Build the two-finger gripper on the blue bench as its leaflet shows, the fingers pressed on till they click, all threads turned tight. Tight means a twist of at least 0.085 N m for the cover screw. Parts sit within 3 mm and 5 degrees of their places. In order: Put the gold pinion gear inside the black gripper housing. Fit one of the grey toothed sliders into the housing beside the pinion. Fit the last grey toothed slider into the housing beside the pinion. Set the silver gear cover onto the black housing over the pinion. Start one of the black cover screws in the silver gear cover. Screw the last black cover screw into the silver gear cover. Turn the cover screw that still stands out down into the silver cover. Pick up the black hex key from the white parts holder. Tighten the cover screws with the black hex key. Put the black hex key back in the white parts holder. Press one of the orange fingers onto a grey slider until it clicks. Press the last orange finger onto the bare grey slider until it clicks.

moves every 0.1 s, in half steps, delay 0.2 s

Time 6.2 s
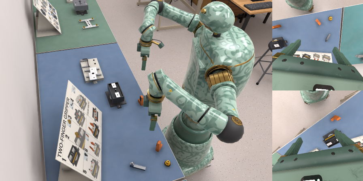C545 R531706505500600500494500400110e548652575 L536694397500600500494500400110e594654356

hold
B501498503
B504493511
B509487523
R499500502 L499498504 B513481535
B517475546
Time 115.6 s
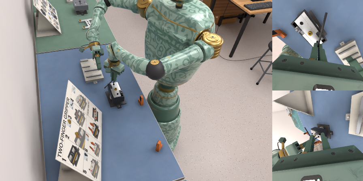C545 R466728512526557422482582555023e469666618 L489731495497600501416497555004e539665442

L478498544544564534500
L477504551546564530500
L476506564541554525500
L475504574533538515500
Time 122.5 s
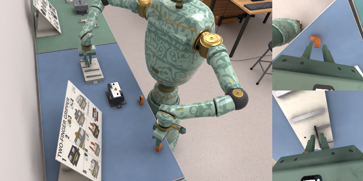C545 R441753557500600500403500474019e466662614 L550742397500600501445501416034e619665403

R500438500 L503552501
R500426500 L501542502
R501434502 L500524500
R501456502
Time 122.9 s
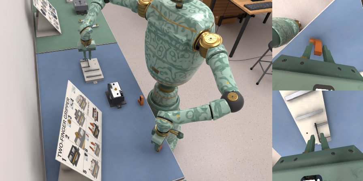C545 R440743557499600500403499474019e467659617 L550753397500600500446500416034e617670403

R500478500 L500500500
hold
hold
hold
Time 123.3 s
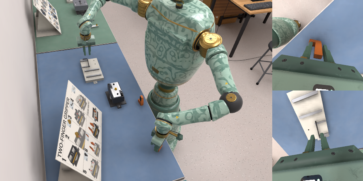C545 R440735557499600500403499474019e469657620 L550755397500600500446500416034e616671403

L501498502500500500466
hold
hold
hold
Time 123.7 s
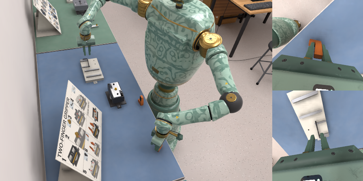C545 R440735557500600500403500474019e469657619 L550755398500600500446500416019e616671403

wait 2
L500490500
L499482503500502500500
L487472517500504500500
L472464538500510500500e481484495
L454460563500516500500
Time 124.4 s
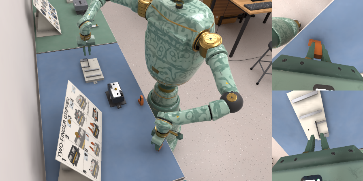C545 R440735557500600500403500474019e469657619 L550753398500600500445500416019e617671403

L441456585502520499500
R501500502 L434456596501522497500
L429456599500524500500
L428458602500524500500
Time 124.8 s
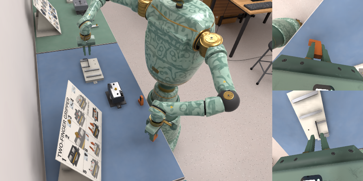C545 R440735557500600500403500474019e469656619 L541745410500600500437500422019e610668402

L428458605500524500500
L428456605500524500500
L426456606502526499500
L426456606502526499500
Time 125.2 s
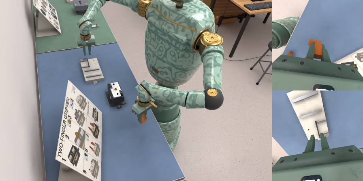C545 R440735557500600500403500474019e469656619 L527736431500600499424500434019e592667404

L428456605501526502500
L430460601501524502500
L433466597501522502500
L435474593500522500500
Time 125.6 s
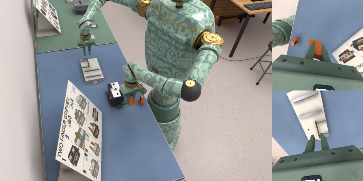C545 R440735557500600500403500474019e469656619 L512727453501600499414500450019e570663411

L441486585501520502500
L458508563501514502500
L477524535501508502500
L491520512501504502500
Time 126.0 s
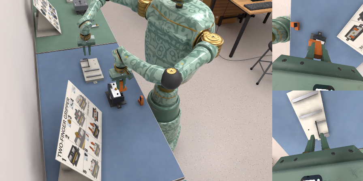C545 R440735557500600500403500474019e469656619 L498722472501600499407501464019e552660424

L498508504
hold
hold
L502500499
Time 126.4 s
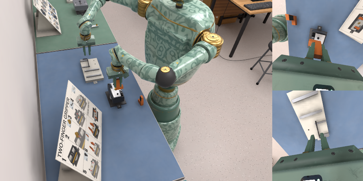C545 R440735557500600500403500474019e469656619 L495726477500600500405500468019e548663429

hold
L502500496
hold
L502500499
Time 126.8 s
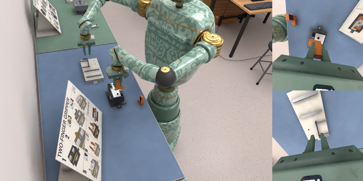C545 R440735557500600500403500474019e469656619 L495726477500600500405500468019e549663429

hold
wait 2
L500514500498502501500
L498528501
L499532503
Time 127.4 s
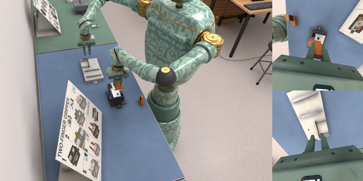C545 R440735557500600500403500474019e469656619 L495726477500600500405500468019e549663428

L501524502
hold
hold
hold
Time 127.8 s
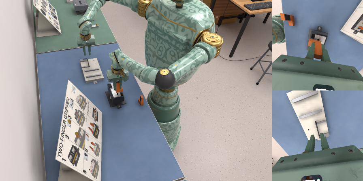C545 R440735557500600500403500474019e469656619 L495732477500600499405500468019e549667429

L500500500499500498500
hold
L502502499
L503506501
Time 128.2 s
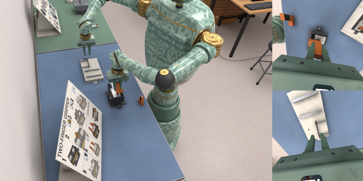C545 R440735557500600500403500474019e469656619 L495732477501600499405500468019e549667429

L503512501
L503516501
L503516501
hold
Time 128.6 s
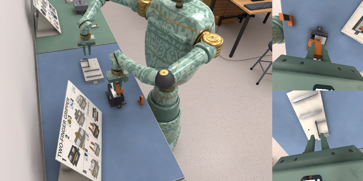C545 R440735557500600500403500474019e469656619 L495733477501600499405500468019e549668430

L503510501
L503502501
L503498501
L503494501
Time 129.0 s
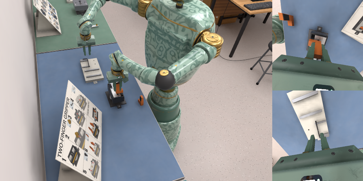C545 R440735557500600500403500474019e469656619 L495733477500600500405500468019e549668430

hold
L503494501
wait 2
L503496501499500498513
L502498499
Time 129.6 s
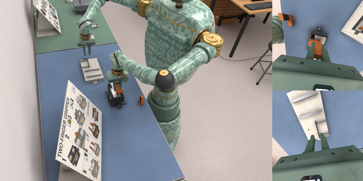C545 R440735557500600500403500474019e469656619 L495733477500600499405500468019e549668430

L500500500
L500502500
hold
hold
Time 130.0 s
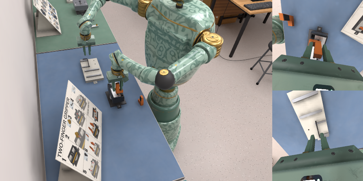C545 R440735557500600500403500474019e469656619 L495733477501600499405500468032e548668430

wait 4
L501498502
hold
hold
hold
L500476500
L501452502
L501430502
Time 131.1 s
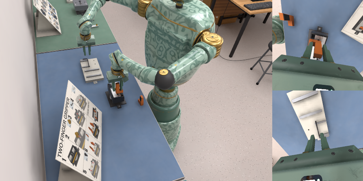C545 R440735557500600500403500474019e469656619 L495733477501600498405500468032e548668430

L504422500500506500500
L527432498502530499500
L549452496502558499500
L565478496502574499500
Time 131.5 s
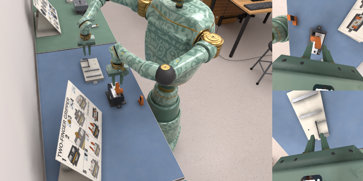C545 R440735557500600500403500474019e469656619 L495720477500600498405500470032e548659429

L570494495502580499500
L571506494501582497500
L571512494499584498500e539540472
L572520496501584497500
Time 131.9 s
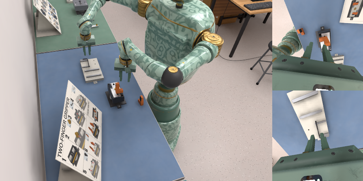C545 R440735557500600500403500474019e469656619 L507714476499600499401499517032e555658421

L572530496501582497500
L567548495501576497500
L559564497501568497500
L543572497500550500500
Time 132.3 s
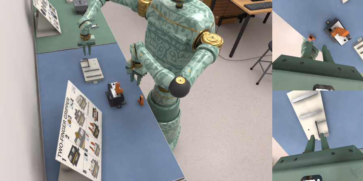C545 R440735557500600500403500474019e469657619 L522718475499600500428500569032e563667416

L527572498500530500500
L516562500499514498500
L509548499499506498500e520542509
L503526501
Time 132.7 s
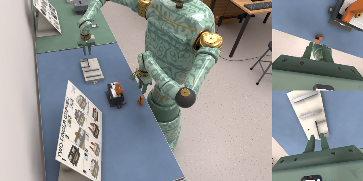C545 R440735557500600500403500474019e469657619 L531732474500600500458500591032e572681415

hold
hold
hold
L500520500
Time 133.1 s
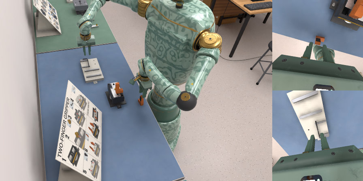C545 R440735557500600500403500474019e469656619 L531738474500600500461500592032e575686416

L500542500501498502500
L500556500
L502556499
L503552501
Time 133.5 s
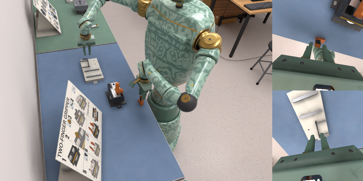C545 R440735557500600500403500474019e469656619 L531744474500600500460500592032e576689417

L503544501
L500526500
L500508500
hold
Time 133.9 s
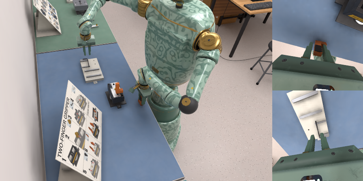C545 R440735557500600500403500474019e469656619 L531754474500600500460500591032e580696420

hold
L500500500500500500468
hold
hold
hold
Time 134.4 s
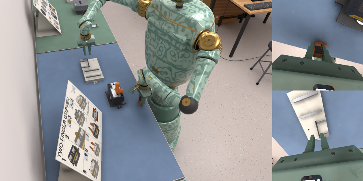C545 R440735557500600500403500474019e469656619 L531755474500600500460499591019e580697420

hold
L503498501
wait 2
L500500500
L500496500
L500488500
L496478505500496500500
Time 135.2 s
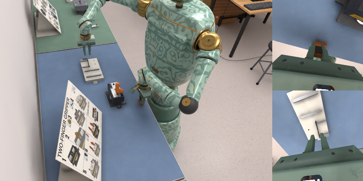C545 R440735557500600500403500474019e469656619 L531755474500600500460499591019e580697420

L489468513500486500500
L478458530500470500500
L463448551498452501500
L450442563498436501500
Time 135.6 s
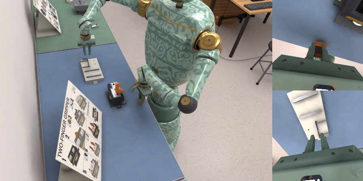C545 R440735557500600500403500474019e469656619 L530751475499600500456499590019e577694420

L440438567500426500500e405454544
L434436561500422500500e413448546
L430438547501422502500
L422438529501422502500
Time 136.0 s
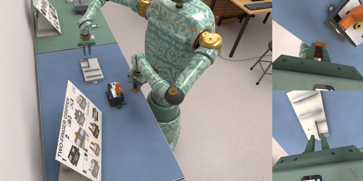C545 R440735557500600500403500474019e469657619 L521739487500600499423500563019e560686426

L413438515501422502500
L412446505501424502500
L410460498501424502500
L429486494499440503500
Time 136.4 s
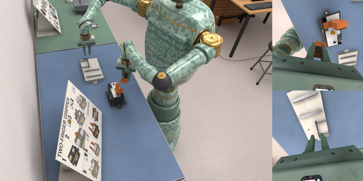C545 R440735557500600500403500474019e469657619 L505727494500600499401501512019e546673435

L457514495499464503500
L484524496499486503500
L496516498
L502504499500500500500
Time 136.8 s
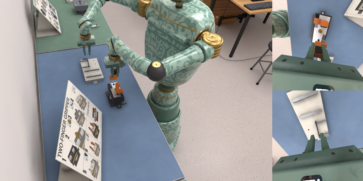C545 R440735557500600500403500474019e469657619 L490723494501600499404500470019e540667442

hold
hold
L501516497
L502532496
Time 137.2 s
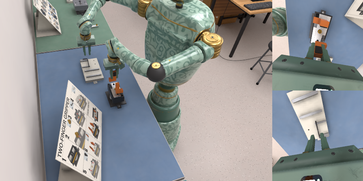C545 R440735557500600500403500474019e469657619 L490725493500600500405500469019e540668442

L502536496e507532503
L502526499
L501514502
hold
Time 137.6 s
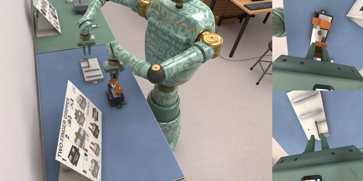C545 R440735557500600500403500474019e469657619 L490730493501600499405500469019e541672442

hold
hold
L502504499
L502510499
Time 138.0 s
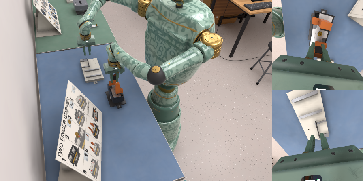C545 R440735557500600500403500474019e469657619 L490732493500600499405500469019e541674443

L500514500
L500514500
L502516499
L502514499
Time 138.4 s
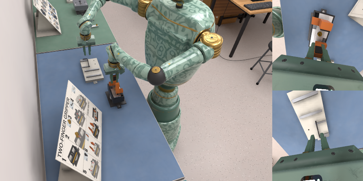C545 R441734557500600500403500474019e469656619 L489733493500600499405499469019e542675443

L502506499
L502500499
L502496499
L502494499
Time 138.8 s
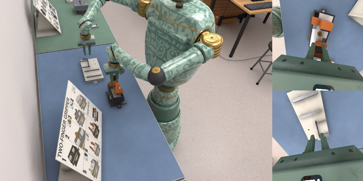C545 R440735557500600500403500474019e469657619 L489733493500600500405500469019e542675443

hold
hold
L502496499498500501513
L502498499
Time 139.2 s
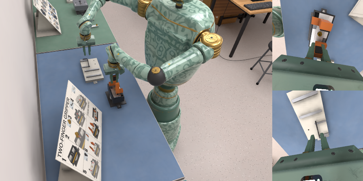C545 R440735557500600500403500474019e469657619 L489733493500600501405500469019e542675442

L502500499497500499500
hold
hold
hold
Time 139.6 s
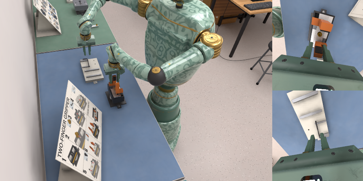C545 R440735557500600500403500474019e469656619 L490733493500600500405500469032e542675442

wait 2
L500474500
L500448500
L500424500
L501414502
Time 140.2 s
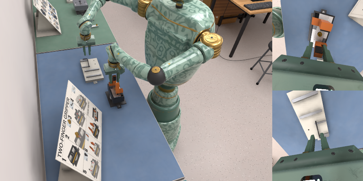C545 R440735557500600500403500474019e469657619 L490732493500600499405500469032e541673442

L501406502
L499406503
L500422500
L501444502502500499500
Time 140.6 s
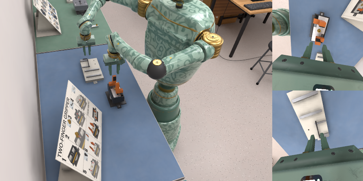C545 R440735557500600500403500474019e469657619 L490715493500600499405500469032e540661441

L500470500
hold
hold
hold
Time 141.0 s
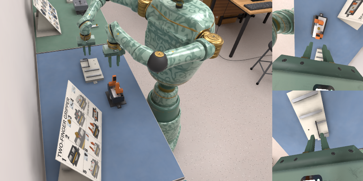C545 R440735557500600500403500474019e469656619 L490702493500600500405500469032e539652441

hold
hold
hold
hold
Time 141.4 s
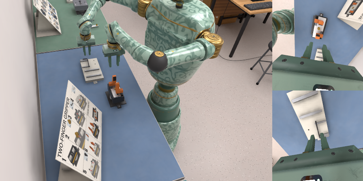C545 R440735557500600500403500474019e469657619 L489702493500600500405500469032e539652441

hold
hold
hold
hold
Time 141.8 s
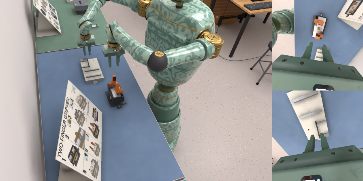C545 R440735557500600500403500474019e469657619 L489702493500600500405500469032e539652441

done
